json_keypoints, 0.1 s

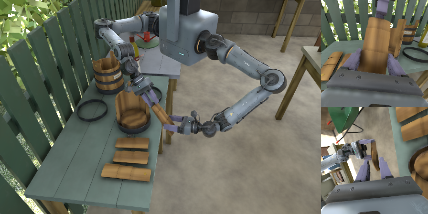R 424 178 251, -16 61 -78, 45 -66 -60, 30. L 399 263 154, 46 -89 -7, -88 -44 -17, 74. Base. Camera 988 820 970, -52 -54 -66, -72 70 -1
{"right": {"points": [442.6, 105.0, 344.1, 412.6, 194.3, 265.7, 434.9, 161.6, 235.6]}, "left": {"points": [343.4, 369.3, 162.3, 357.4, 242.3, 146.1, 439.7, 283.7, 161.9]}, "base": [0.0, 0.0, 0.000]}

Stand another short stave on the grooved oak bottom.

{"right": {"points": [437.8, 116.3, 328.1, 415.2, 196.0, 240.7, 424.1, 182.8, 228.7]}, "left": {"points": [343.4, 369.4, 162.4, 360.9, 244.2, 147.0, 436.1, 282.1, 161.5]}}
